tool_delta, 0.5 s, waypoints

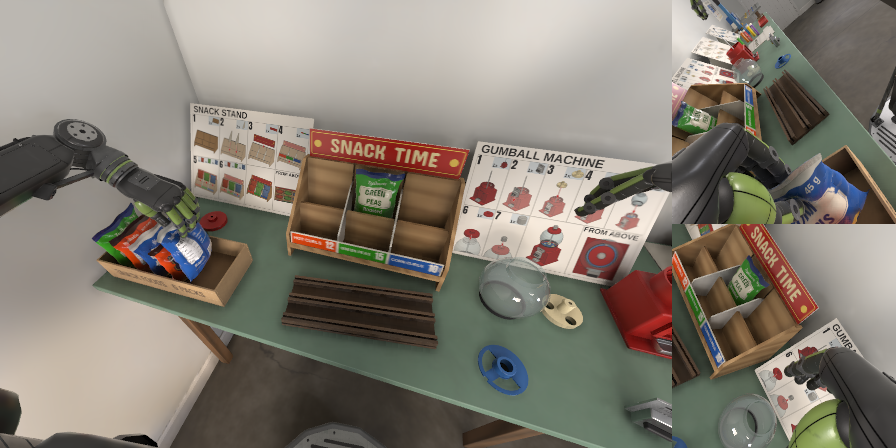R 374 245 219, -1 100 0, -31 0 95, 96, tips 15 -12 123, 21 106 124, 4 106 125, -13 107 122, -28 104 102. L -336 407 385, 14 99 -2, -96 14 24, 5, tips 16 -35 125, 21 -56 125, 4 -54 125, -12 -58 122, -27 -62 110. Base. Head 9 45. Camera 582, 0 71 70, 100 0 0

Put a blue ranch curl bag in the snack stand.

R500500500500500500500 L480444431501496469495t500495499i500504499m500502499r500500500l500500500 B500500500
